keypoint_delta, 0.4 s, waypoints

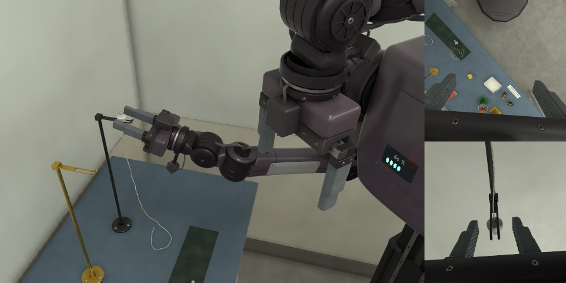R -203 520 741, -93 -26 24, -25 1 -97, 48. L 108 334 365, 0 100 0, 51 0 -86, 110. Camera 927, 0 62 78, 100 -1 0

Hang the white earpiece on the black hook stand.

R549510487499500500499500500 L500500500500500500500500500
